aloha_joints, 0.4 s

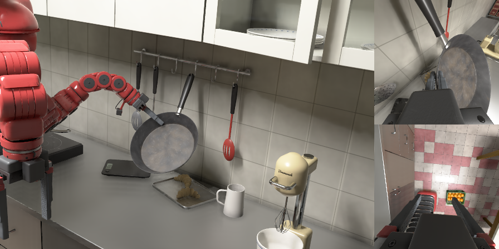R joints -47 37 29 5 -21 -40 -19, 655 -168 414, 0 0 -100, 0 -100 0, 80. L joints 76 11 28 24 82 -27 -17, 250 742 305, 59 50 -63, 69 -72 7, 6. Torso joints 882. Camera 1282 -584 862, -53 78 -32, 81 58 7
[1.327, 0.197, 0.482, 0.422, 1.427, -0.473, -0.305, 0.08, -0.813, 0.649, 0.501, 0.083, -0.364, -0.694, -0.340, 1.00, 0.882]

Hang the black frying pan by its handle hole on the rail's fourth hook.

[1.305, 0.192, 0.428, 0.366, 1.366, -0.404, -0.708, 0.00, -0.813, 0.649, 0.502, 0.083, -0.363, -0.694, -0.342, 1.00, 0.883]
